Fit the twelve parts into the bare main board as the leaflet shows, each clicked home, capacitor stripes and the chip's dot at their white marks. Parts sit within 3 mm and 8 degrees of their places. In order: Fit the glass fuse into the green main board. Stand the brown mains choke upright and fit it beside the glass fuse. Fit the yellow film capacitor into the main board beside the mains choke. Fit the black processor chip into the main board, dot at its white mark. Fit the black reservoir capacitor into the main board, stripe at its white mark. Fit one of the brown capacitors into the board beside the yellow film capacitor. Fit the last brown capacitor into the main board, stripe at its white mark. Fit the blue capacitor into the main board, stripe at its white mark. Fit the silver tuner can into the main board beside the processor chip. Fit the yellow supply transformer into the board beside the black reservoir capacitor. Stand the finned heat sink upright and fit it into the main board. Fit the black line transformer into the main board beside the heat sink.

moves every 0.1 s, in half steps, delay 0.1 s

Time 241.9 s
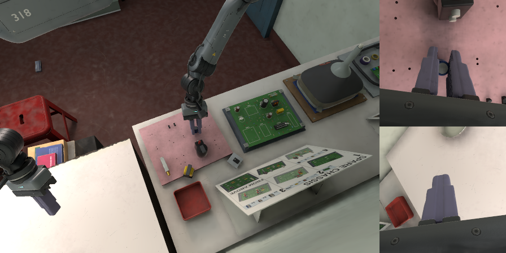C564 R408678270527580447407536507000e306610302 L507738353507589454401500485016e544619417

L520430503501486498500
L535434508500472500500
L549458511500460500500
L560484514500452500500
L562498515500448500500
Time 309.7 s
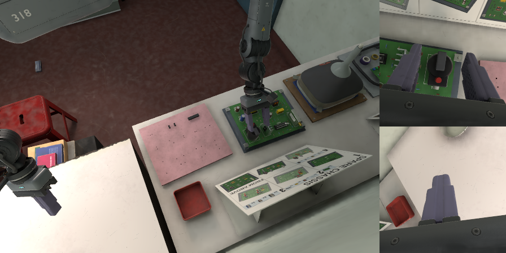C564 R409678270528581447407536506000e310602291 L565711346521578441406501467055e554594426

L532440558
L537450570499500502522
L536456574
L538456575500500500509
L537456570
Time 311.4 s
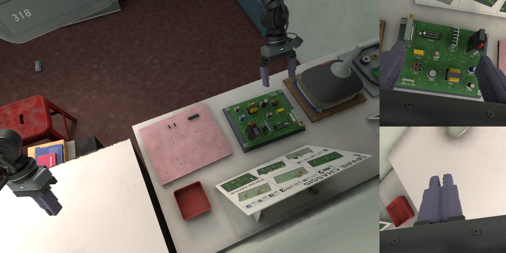C564 R409678270528580447407536506012e310602291 L581687378521578441406500466094e543572459

R500500500500500500540
R500500500500500500540
R500500500500500500539
hold
hold
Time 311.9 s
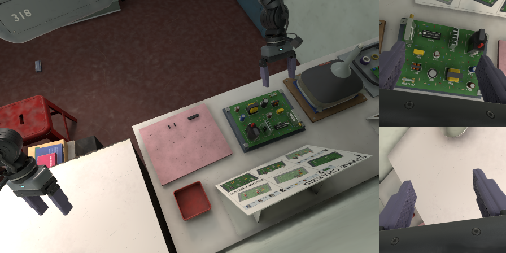C564 R409678270528580447407536506084e310602291 L581687378521578441406500466094e543572459

hold
hold
hold
hold
hold
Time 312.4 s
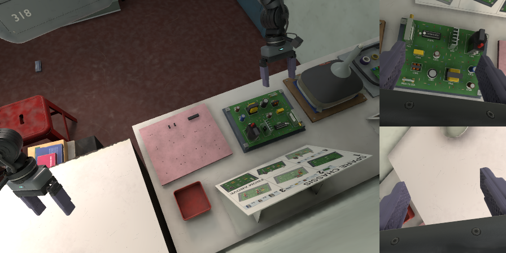C564 R409678270528580447407536506094e310602291 L581687378521578441406500466094e543572459

hold
hold
hold
hold
hold
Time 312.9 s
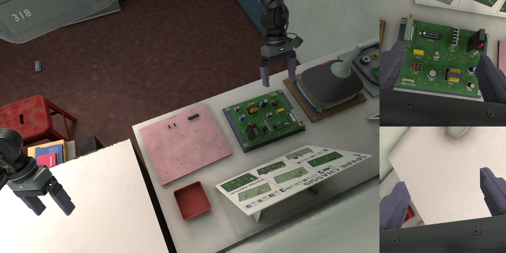C564 R409678270528580447407536506094e310602291 L581687378521578441406500466094e543572459

done
